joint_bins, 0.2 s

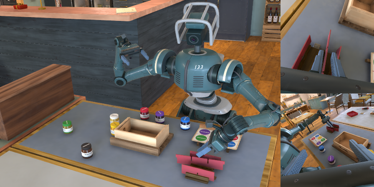R joints 32 59 30 131 -53 85 1, 289 -225 330, 35 88 -33, 92 -39 -7, 110. L joints 58 58 -43 79 -73 80 -57, 545 310 81, 24 -65 -72, -94 -34 0, 20. Torso joints 266. Base. Camera 1530 836 840, -70 -59 -40, -63 78 -5

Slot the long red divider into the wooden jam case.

128 128 128 128 128 128 128 255 122 126 126 129 126 121 127 47 128 128 128 128
